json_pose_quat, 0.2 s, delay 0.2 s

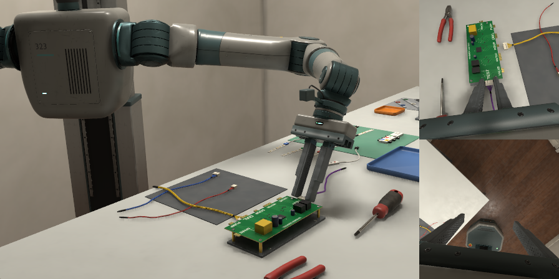R 650 30 293, 0 0 -100, 0 -100 0, 128. L 428 650 38, 40 -29 -87, -58 -81 0, 24. Camera 1461 634 473, -94 -17 -29, -16 99 -4
{"right": {"position": [0.650, 0.030, 0.293], "rotation": [0.001, 1.000, 0.000, -0.001], "gripper": 0.128}, "left": {"position": [0.428, 0.650, 0.038], "rotation": [0.078, 0.920, -0.295, 0.244], "gripper": 0.024}}

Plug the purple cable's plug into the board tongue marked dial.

{"right": {"position": [0.651, 0.030, 0.293], "rotation": [0.000, 1.000, 0.000, -0.001]}, "left": {"position": [0.422, 0.654, 0.037], "gripper": 0.000}}
